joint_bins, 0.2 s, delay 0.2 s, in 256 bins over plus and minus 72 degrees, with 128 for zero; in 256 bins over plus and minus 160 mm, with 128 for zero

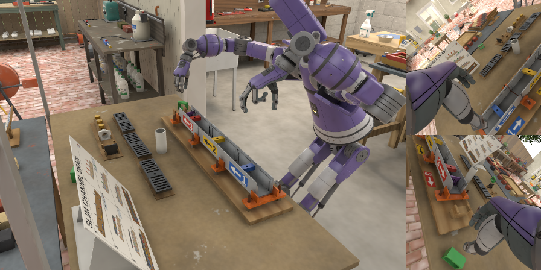R joints 125 68 -93 72 119 -67 -52, 564 -398 134, 3 -2 -100, 64 76 1, 36, tips 15 21 125, 23 72 126, 6 72 126, -10 40 66. L joints 149 74 -84 106 93 -87 24, 477 324 317, 0 0 -100, -98 17 0, 78, tips 15 0 124, 24 -93 125, 6 -93 125, -10 -40 66. Torso joints 397. Base. Camera 908 1190 728, -24 -85 -47, -96 27 0

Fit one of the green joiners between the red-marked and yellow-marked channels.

125 129 128 128 128 131 128 95 128 128 128 128 128 128 128 128 128 128 128 128 128 128 128 128 128 128 128 209 128 128 128 128 128 128 128 128 128 128 128 128 128 128 128 128
